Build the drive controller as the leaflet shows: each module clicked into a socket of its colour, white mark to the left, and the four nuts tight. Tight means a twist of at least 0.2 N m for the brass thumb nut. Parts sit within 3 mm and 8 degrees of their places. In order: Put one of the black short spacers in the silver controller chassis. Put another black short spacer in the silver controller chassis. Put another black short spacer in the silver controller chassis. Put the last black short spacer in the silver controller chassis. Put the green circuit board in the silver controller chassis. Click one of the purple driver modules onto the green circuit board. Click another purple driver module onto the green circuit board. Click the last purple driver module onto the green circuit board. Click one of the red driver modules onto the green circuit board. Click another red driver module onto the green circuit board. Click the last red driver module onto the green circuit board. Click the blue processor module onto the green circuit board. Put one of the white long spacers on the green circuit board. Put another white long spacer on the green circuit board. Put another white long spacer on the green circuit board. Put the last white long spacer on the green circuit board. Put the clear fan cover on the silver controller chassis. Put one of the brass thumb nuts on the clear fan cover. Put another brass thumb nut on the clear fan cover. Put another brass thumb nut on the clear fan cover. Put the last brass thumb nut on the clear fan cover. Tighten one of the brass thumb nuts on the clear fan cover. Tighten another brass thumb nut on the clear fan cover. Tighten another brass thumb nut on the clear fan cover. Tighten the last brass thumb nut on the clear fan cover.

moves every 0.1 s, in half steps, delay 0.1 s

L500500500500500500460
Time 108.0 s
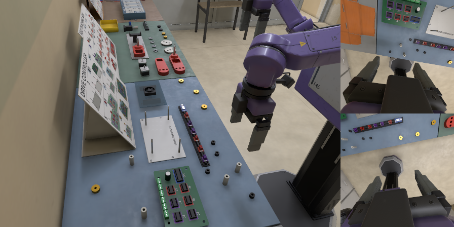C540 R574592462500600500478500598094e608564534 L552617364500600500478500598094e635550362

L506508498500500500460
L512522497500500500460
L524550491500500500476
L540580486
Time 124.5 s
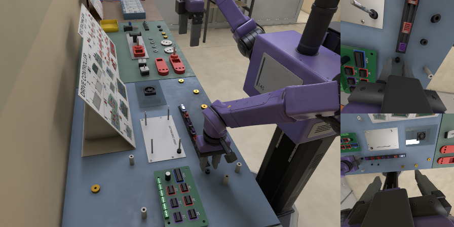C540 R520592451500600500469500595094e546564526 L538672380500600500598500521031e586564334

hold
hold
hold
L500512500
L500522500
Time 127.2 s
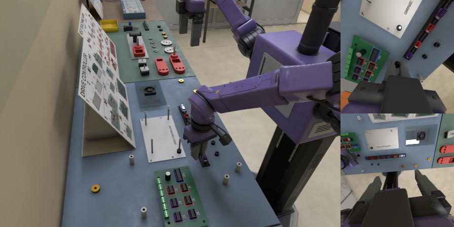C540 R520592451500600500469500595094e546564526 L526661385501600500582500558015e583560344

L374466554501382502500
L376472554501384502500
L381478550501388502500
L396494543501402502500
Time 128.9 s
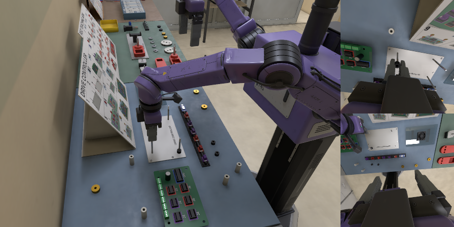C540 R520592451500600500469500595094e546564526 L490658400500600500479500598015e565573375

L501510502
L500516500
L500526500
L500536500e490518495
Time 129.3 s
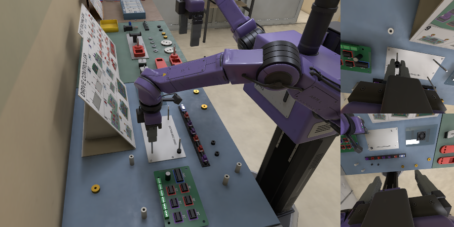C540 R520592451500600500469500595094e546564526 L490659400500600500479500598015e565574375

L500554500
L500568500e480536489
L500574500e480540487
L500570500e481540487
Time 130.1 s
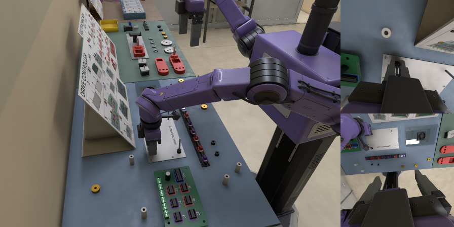C540 R520592451500600500469500595094e546564526 L490676400500600500479500598015e560583373

hold
hold
L500500500500500500513
hold
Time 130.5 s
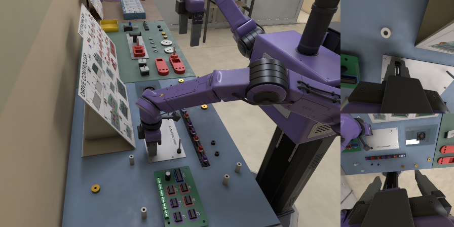C540 R520592451500600500469500595094e546564526 L490677400500600500479500598017e560583373

hold
hold
R502502499500500500460 L502498499
R506512492500500500460 L502482499
R513530481500502500460 L500460500
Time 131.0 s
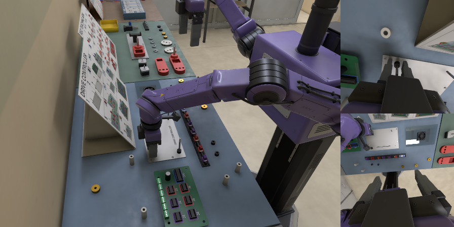C540 R520592451500600500469500595080e546564526 L490677400500600500479500598028e560584373

R527558463500502500466 L500422500
R538584447500504500500 L501390496
R548604436500504500500e466516477 L504368480
R552614430500506500500e459516468 L510370457
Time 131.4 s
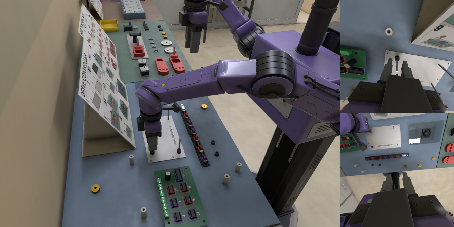C540 R524601446500600500470500595031e545565525 L490665400499600500479500598028e562578373

R554618428e456516459 L521414423
R553620426500506500500e457512448 L532466390501500498540
R552620424498506501500e459512439 L546512367501500498540
R552620424498506499500e458512429 L554532359501500498533
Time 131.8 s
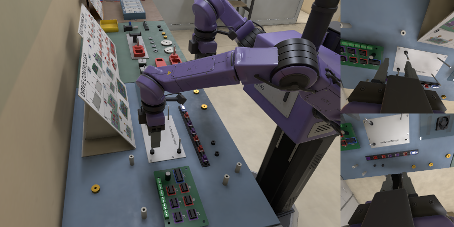C540 R532619435500600501473499596031e538567519 L493652388500600500479500598061e568569366

R554620423498506499500e458514421 L560538359500500500500
R555620427e459516412 L564540364
R550624431498504501500e461522405 L562540377
R546628436498504501500e464528406 L554542394
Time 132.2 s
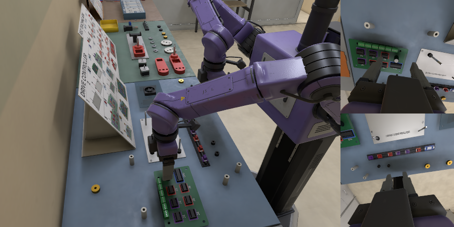C540 R540638423500600501476499597031e532569506 L502658366500600500479499598078e575564352

R536626447e466538414 L538540424
R530624460498504499500e469544424 L524536453
R520616475e472548440 L510524478
R512608486e476546453
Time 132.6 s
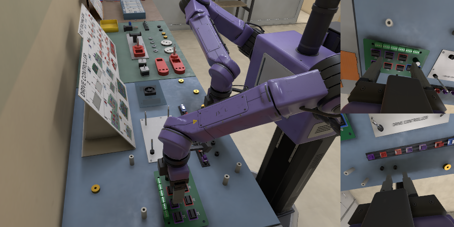C540 R546658414500600501478499598031e526574492 L509664354500600501479499598078e579564344

R506586492e481540466
R503562495e487530479
R501534498e493518490
Re496508495
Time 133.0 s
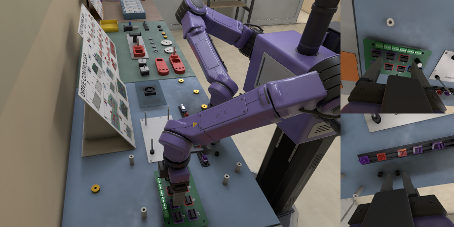C540 R547671413501600500479500598031e523580485 L509665353500600500479500598078e579565343

hold
hold
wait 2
R501512502501500502500
R501522502
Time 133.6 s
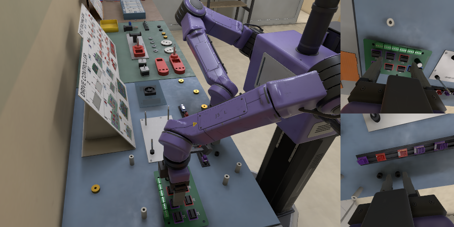C540 R547673413500600500479500598031e523581485 L509665353500600500479500598078e579565343

R501532504
R501530502
R498522501
hold
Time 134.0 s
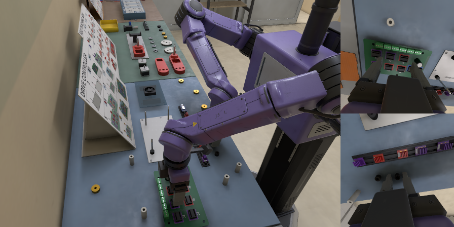C540 R547676413500600500478499598031e522582483 L509665353500600500479500598078e579565343

R500504500
hold
R502500499498500501470
hold
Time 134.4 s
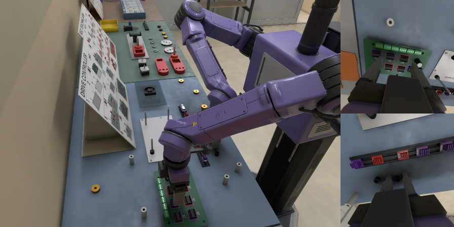C540 R547678413500600500479500598031e522583483 L509665353500600500479500598078e579565343

R500498500
R500498500500500500500e499504502
Re497506503
R500500500
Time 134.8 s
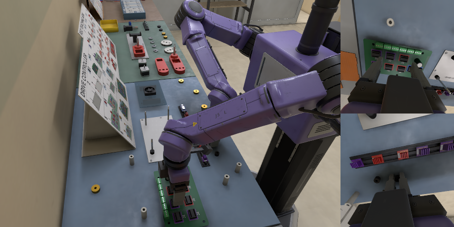C540 R547678413499600500479500598015e522583483 L509665353500600500479500598078e579565343

hold
hold
hold
R499482502
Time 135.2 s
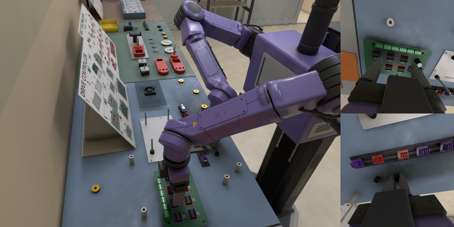C540 R547678413500600500478500598015e521584483 L509665353500600500479500598078e579565343

R495462506
R478428517e512468547
R458410533e516466575
R429410555e516476604
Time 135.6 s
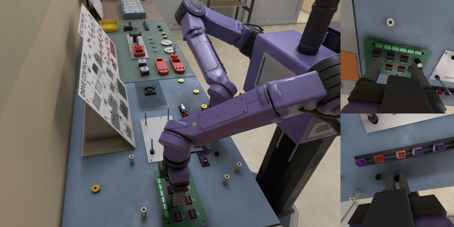C540 R545671415499600500479500598015e522581486 L509665353500600500479500598078e579565343

R405426574e518490618
R388448588e518508622
R380462594e520520617 L500500500
R379472597e521526606
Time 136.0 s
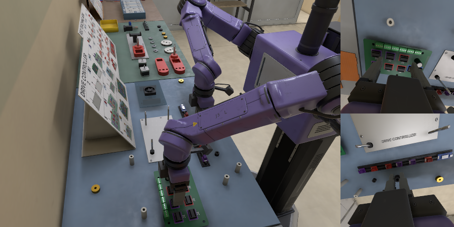C540 R531660425500600499479501598015e525579503 L509665353500600500479500598078e579565343

R379476597e524528595
R387482590e523526577
R399490580e520524561
R426502560e511524538
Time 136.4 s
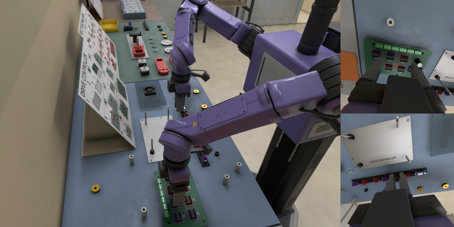C540 R513656440500600499478501598015e528583519 L509665353500600500479500598078e579565343

R451514538
R477516519
hold
R497504503
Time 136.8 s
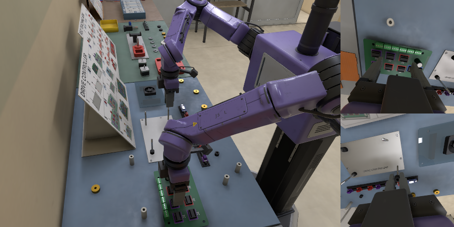C540 R505658446500600500479500598015e530586525 L509665353500600500479500598078e579565343

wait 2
R500502500
R500504500
R500510500
R502516499
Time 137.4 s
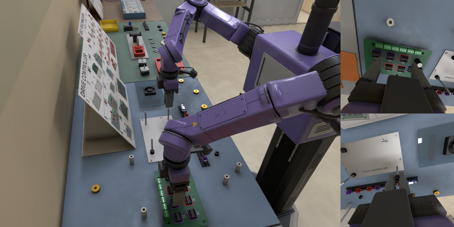C540 R504658446499600500479500598015e530587525 L509665353500600500479500598078e579565343

R502526499
R500536500
R500554500
R500568500e486530494
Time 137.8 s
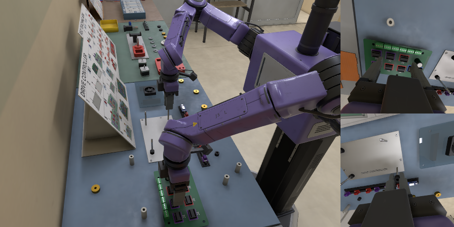C540 R504661446499600500479500598015e529588524 L509665353500600500479500598078e579565343

R500574500e485532492
R500570500e486534494
R500554500
R502538499
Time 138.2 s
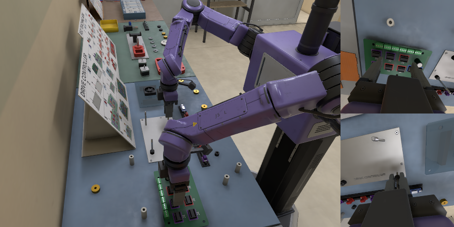C540 R504672446500600500478500598015e527592523 L509665353500600500479500598078e579565343

hold
R500510500
hold
hold
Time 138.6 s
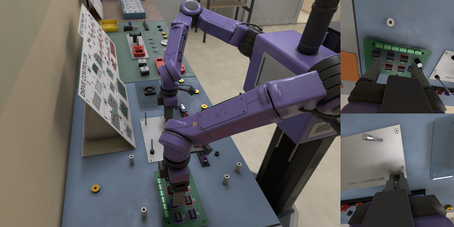C540 R504677446499600500478500598015e526594522 L509665353500600500479500598078e579565343

R501500502500500500513
hold
hold
R500500500
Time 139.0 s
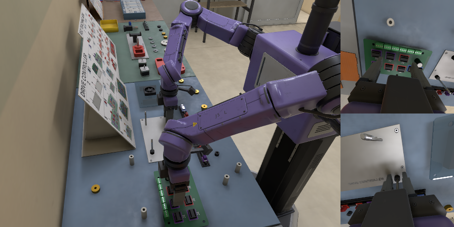C540 R504677446500600500478500598028e526594523 L509665353500600500479500598078e579565343

R500498500
R499484498
R500464500
R500428500
R502398499e520460511
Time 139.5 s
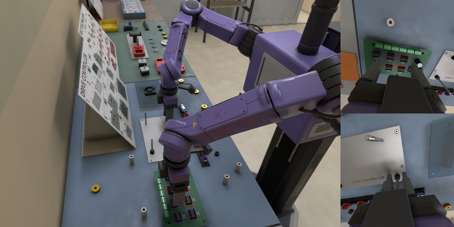C540 R504674446499600500478500598028e526593523 L509665353500600500479500598078e579565343

R505374496e523450508
R513370488e521450500
R537406462e508452477
R562454434e491460450
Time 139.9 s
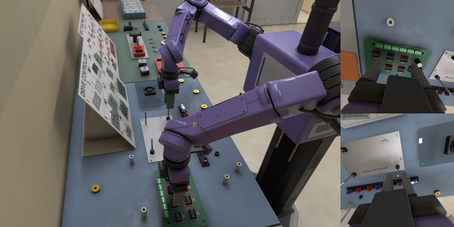C540 R505656445499600499479500598028e530586525 L509665353500600500479500598078e579565343

R584500410e477468423
R593528399501500498503e471476409
R597540398e472482398
R599544398e474486391
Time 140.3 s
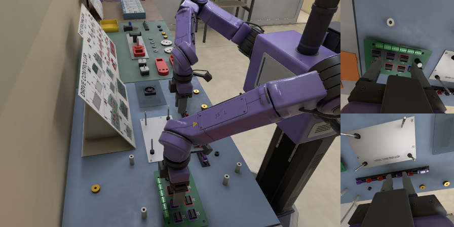C540 R517654432499600500479499598031e528580515 L509665353500600500479500598078e579565343

R599544398e480490383
R599544398e484494377
R599546398e491500373
R595546399e498506373
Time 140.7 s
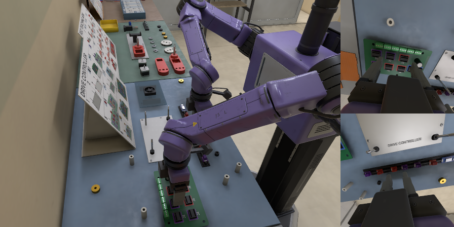C540 R533661416500600501479499598031e524578497 L509665353500600500479500598078e579565343

R587546407e504510382
R575544421e507516398
R553540447e505518427
R530534468
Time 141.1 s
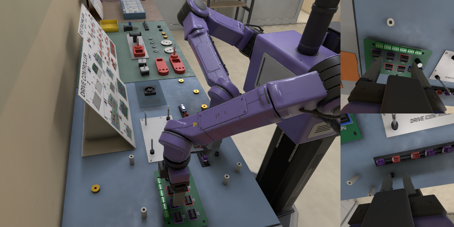C540 R546669402500600501479499598031e524579477 L509665353500600500479500598078e579565343

R512524486
hold
hold
hold
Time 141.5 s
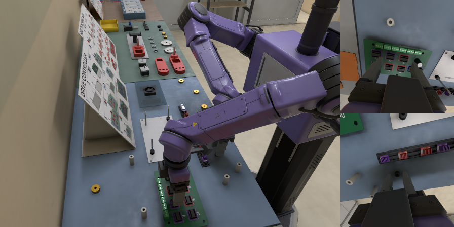C540 R548672400500600500479500598031e525581472 L509665353500600500479500598078e579565343

R502500499
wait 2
R500512500
R500522500
R500532500
R500530500
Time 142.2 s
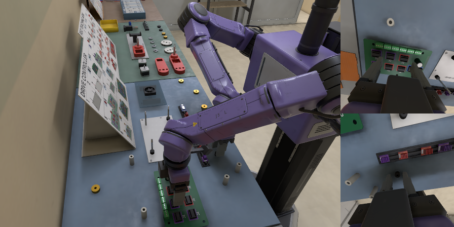C540 R549674400500600500479500598031e525582471 L509665353500600500479500598078e579565343

R500522500
hold
hold
hold
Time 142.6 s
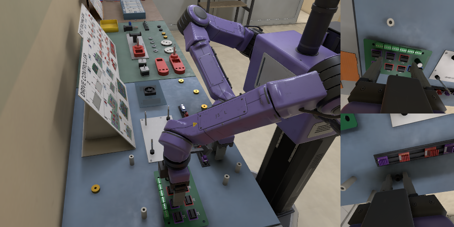C540 R549678399500600500479500598031e524584470 L509665353500600500479500598078e579565343

R501500502500500500469
hold
hold
hold
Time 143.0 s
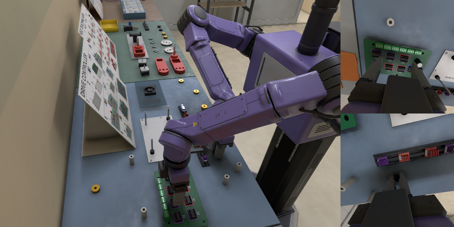C540 R549678400500600500479500598015e524584470 L509665353500600500479500598078e579565343

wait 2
R498482501e500496506
R494462502e501486516
R477432513e502472541
R454412526e502464564
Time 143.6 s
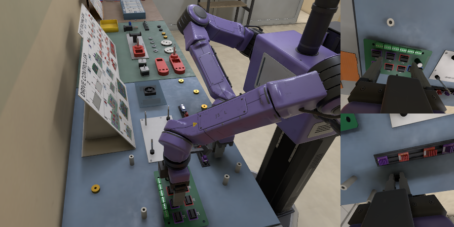C540 R548676400500600500479500598015e524583471 L509665353500600500479500598078e579565343

R423414544e497472587
R399430559e494486598
R381454569e490502601
R370470574e492514598
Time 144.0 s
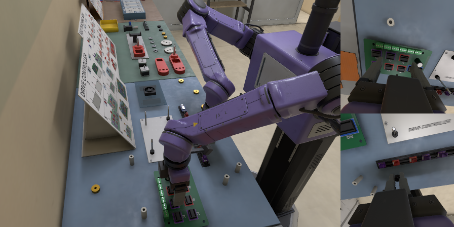C540 R539663405500600500479500598015e524579482 L509665353500600500479500598078e579565343

R366480575e493522590
R367484577e497522582
R367484577e501522573
R367484577e502522564
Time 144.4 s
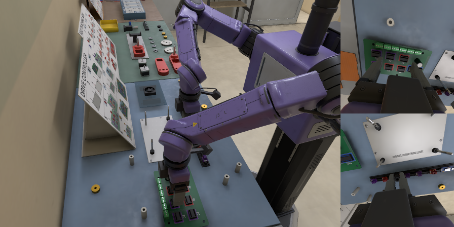C540 R518659416501600500479501598015e523581497 L509665353500600500479500598078e579565343

R365484578e503520553
R368486577e502520543
R377490572e500522534
R394496563e499522523
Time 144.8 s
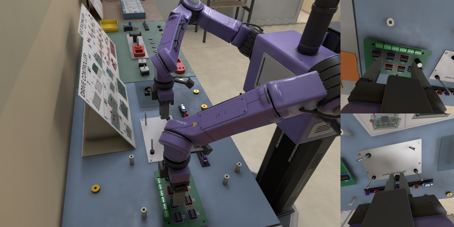C540 R497656428501600500479500598015e523585507 L509665353500600500479500598078e579565343

R422506546501500502500e496522514
R450516527
R477516513
hold
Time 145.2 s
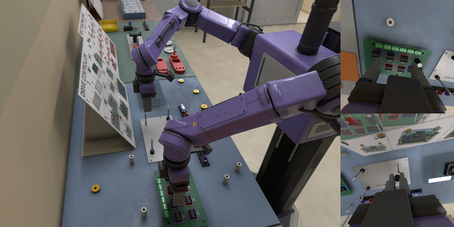C540 R483656437500600500479500598015e523588510 L509665353500600500479500598078e579565343

hold
hold
R500500500
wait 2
R500502500 L500516500
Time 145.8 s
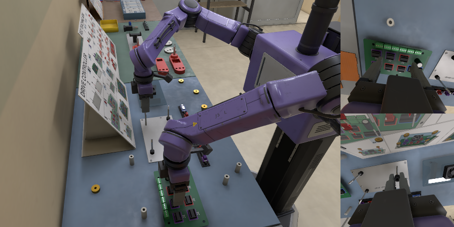C540 R482658437500600500479500598015e522589510 L509665353500600500479500598078e579565343

R499506498 L502532499
R499512498 L501544498
R499518498 L499544498
R500524500 L500532500
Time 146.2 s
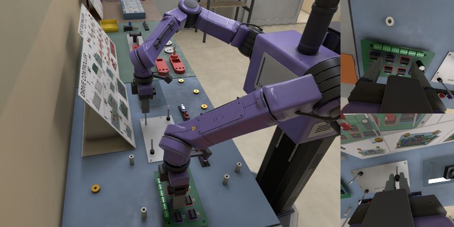C540 R482659437500600500479500598015e522589509 L509669353500600500479500598078e578566343

R502534499 L500516500500500500460
R500554500 L500506500500500500460
R500570500e491532497 L500502500500500500460
R500576500e491534497 L500500500500500500490
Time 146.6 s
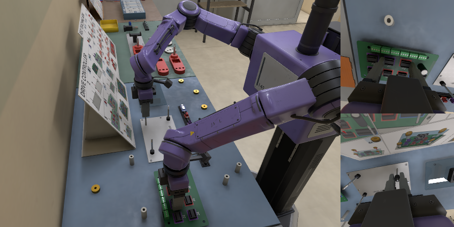C540 R482664437500600500479500598015e522591509 L509672353500600500479500598068e576568343

R500570500e491536497 L500500500500500500490
R500554500 L500500500500500500490
R500538500
hold
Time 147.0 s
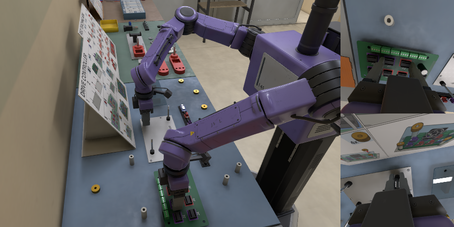C540 R482675437500600500479500598015e520596508 L509672353500600500479500598069e576568343

hold
R500502500
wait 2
R500500500500500500513
hold
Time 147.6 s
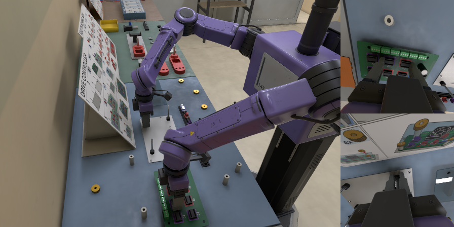C540 R482677437500600500479500598015e520597508 L509672353500600500479500598069e576568343

hold
hold
R500492500 L500492500
R500476500 L500476500
R500448500 L500446506e520478498
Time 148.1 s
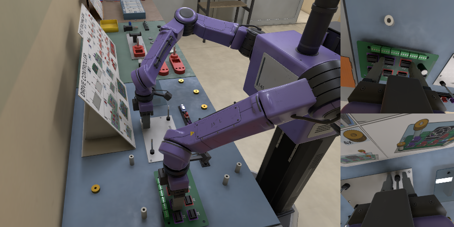C540 R482677437500600500479500598028e520597508 L509672353500600500479500598069e576568343

R502412501 L498412515e528466504
R507386510 L493394540e526460517
R516370525 L486398571e513464538
R527380550500500500497 L477422605e494476558
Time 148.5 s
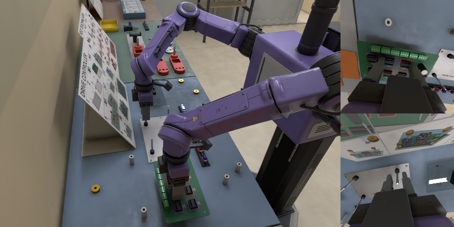C540 R482663437499600500479500598028e521592509 L508660356500600500479500598069e580564344

R540400580500500500497 L473456627e477490569
R552430604 L469480641e465504579
R561456620 L471496646e459514581
R563478621 L469502647
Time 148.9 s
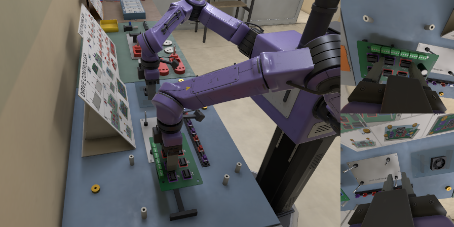C540 R488648449499600499479500598025e528586521 L504652375500600500479500598069e578561354

R560492611 L469504647
R549504588 L469506647
R532516559 L468506645
R518518532 L470508638e463548578
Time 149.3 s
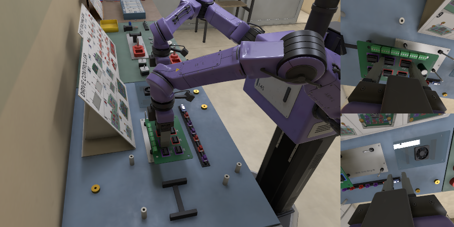C540 R497646466499600499479501598025e539589538 L499653398500600500479500598069e571565368

R508514514 L474512624e463556559
L479518598e465558537
L486522565e474548518
L491520534
